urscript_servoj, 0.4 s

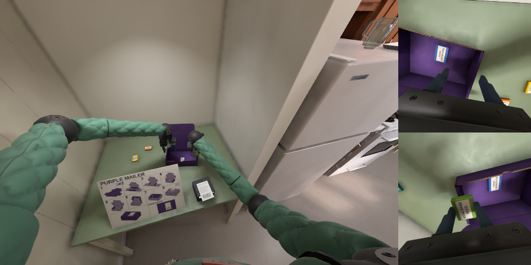R joints 28 10 -36 90 15 -95 38, 804 -33 130, 24 -2 -97, 3 100 -1, 44. L joints 80 30 -114 80 87 -61 53, 834 165 127, -4 0 -100, 0 100 0, 70. Torso joints 929. Base. Head -5 41. Camera 152 -4 915, 74 -6 -67, -8 -100 0
servoj([0.4809, 0.1763, -0.6353, 1.5629, 0.2659, -1.6553, 0.6555]) # right
rq_move(154) # right
servoj([1.3954, 0.5287, -1.9960, 1.4044, 1.5203, -1.0578, 0.9191]) # left
rq_move(93) # left
set_torso([0.929])
set_base([0.000, 0.000, 0.0000])
set_head([-0.0795, 0.7204])

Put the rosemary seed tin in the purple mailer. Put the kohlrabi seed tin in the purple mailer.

servoj([0.5084, 0.0947, -0.6649, 1.3884, 0.2484, -1.5688, 0.6623]) # right
rq_move(177) # right
servoj([1.3995, 0.6469, -2.0072, 1.4127, 1.5051, -1.0180, 0.8683]) # left
